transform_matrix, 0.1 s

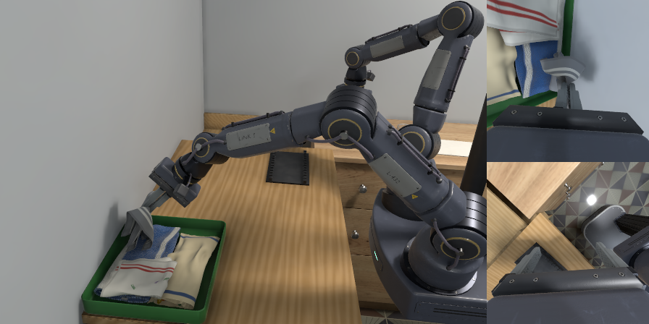R 225 -441 154, 0 0 -100, -81 58 0, 110. L 739 125 127, 68 -1 -73, 73 -1 68, 3. Base. Camera 418 987 706, 10 -88 -46, -99 -13 2
right matrix: -0.582 -0.813 0.002 0.225 -0.813 0.582 0.001 -0.441 -0.002 -0.001 -1.000 0.154; gripper: 0.110
left matrix: 0.012 0.733 0.680 0.739 1.000 -0.008 -0.008 0.125 -0.001 0.680 -0.733 0.127; gripper: 0.003
base: 0.000 0.000 0.000

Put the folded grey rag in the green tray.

right matrix: -0.582 -0.813 0.002 0.225 -0.813 0.582 0.001 -0.441 -0.003 -0.001 -1.000 0.154
left matrix: 0.012 0.732 0.681 0.736 1.000 -0.009 -0.008 0.125 0.000 0.681 -0.732 0.129; gripper: 0.000
